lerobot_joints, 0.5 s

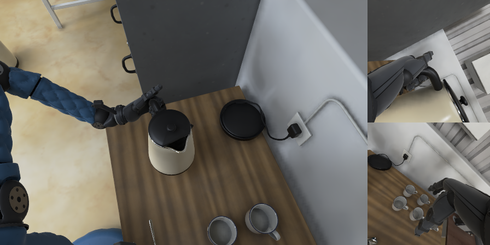R joints 132 13 -77 93 -96 102 -102, 510 3 387, 0 0 -100, 100 0 0, 96, tips 17 -13 122, 29 106 124, 6 107 125, -18 107 121. L joints 15 106 -44 122 104 52 85, 524 425 233, 65 -73 21, -75 -65 6, 0, tips 66 -96 79, 24 -39 76, 6 -40 68, -13 -39 75. Torso joints 234. Camera 487 56 874, 12 44 -89, 96 -28 -1
{"right_j1.pos": 131.9, "right_j2.pos": 13.4, "right_j3.pos": -77.2, "right_j4.pos": 93.0, "right_j5.pos": -95.8, "right_j6.pos": 101.6, "right_j7.pos": -101.7, "right_grip.pos": 100, "right_thumb_x.pos": 16.8, "right_thumb_y.pos": -12.7, "right_thumb_z.pos": 121.9, "right_index_x.pos": 29.1, "right_index_y.pos": 105.9, "right_index_z.pos": 123.5, "right_middle_x.pos": 5.6, "right_middle_y.pos": 107.0, "right_middle_z.pos": 124.6, "right_ring_x.pos": -18.0, "right_ring_y.pos": 106.8, "right_ring_z.pos": 121.1, "left_j1.pos": 14.7, "left_j2.pos": 106.4, "left_j3.pos": -43.6, "left_j4.pos": 121.7, "left_j5.pos": 103.8, "left_j6.pos": 52.3, "left_j7.pos": 85.0, "left_grip.pos": 0, "left_thumb_x.pos": 66.3, "left_thumb_y.pos": -95.8, "left_thumb_z.pos": 79.1, "left_index_x.pos": 24.1, "left_index_y.pos": -39.1, "left_index_z.pos": 75.7, "left_middle_x.pos": 5.6, "left_middle_y.pos": -40.5, "left_middle_z.pos": 67.6, "left_ring_x.pos": -12.8, "left_ring_y.pos": -38.7, "left_ring_z.pos": 74.6, "t1.pos": 233.7}

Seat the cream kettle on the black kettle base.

{"right_j1.pos": 132.4, "right_j2.pos": 13.2, "right_j3.pos": -76.6, "right_j4.pos": 92.6, "right_j5.pos": -95.6, "right_j6.pos": 102.2, "right_j7.pos": -101.9, "right_grip.pos": 100, "right_thumb_x.pos": 16.8, "right_thumb_y.pos": -12.7, "right_thumb_z.pos": 121.9, "right_index_x.pos": 29.1, "right_index_y.pos": 105.9, "right_index_z.pos": 123.5, "right_middle_x.pos": 5.6, "right_middle_y.pos": 107.0, "right_middle_z.pos": 124.6, "right_ring_x.pos": -18.0, "right_ring_y.pos": 106.8, "right_ring_z.pos": 121.1, "left_j1.pos": 25.9, "left_j2.pos": 94.4, "left_j3.pos": -42.2, "left_j4.pos": 126.6, "left_j5.pos": 137.7, "left_j6.pos": 56.7, "left_j7.pos": 47.7, "left_grip.pos": 0, "left_thumb_x.pos": 66.6, "left_thumb_y.pos": -95.7, "left_thumb_z.pos": 79.2, "left_index_x.pos": 24.0, "left_index_y.pos": -41.2, "left_index_z.pos": 72.1, "left_middle_x.pos": 5.6, "left_middle_y.pos": -44.4, "left_middle_z.pos": 67.1, "left_ring_x.pos": -12.7, "left_ring_y.pos": -37.4, "left_ring_z.pos": 73.0, "t1.pos": 228.8}
